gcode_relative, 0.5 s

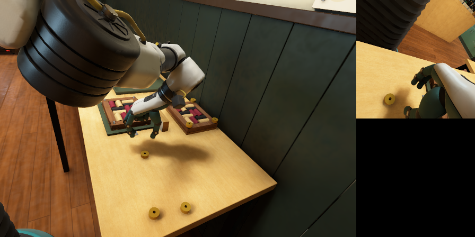R 287 -489 66, 1 0 -100, -3 100 0, 45, tips 15 17 124, 24 77 125, 6 77 125, -10 40 66, -21 39 59. Base. Camera -176 -564 430, 85 -4 -53, 5 -99 15

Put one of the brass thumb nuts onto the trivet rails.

G91 G1 X-18.8 Y-9.1 Z-26.2 A0.1 B0.2 C5.7 S43.4
M100 (thumb) -0.8 0.0 -0.2
M100 (index) -0.2 -0.8 -0.2
M100 (middle) 0.0 -0.8 0.6
M100 (ring) 0.0 0.0 0.9
M100 (little) -0.2 0.0 0.0
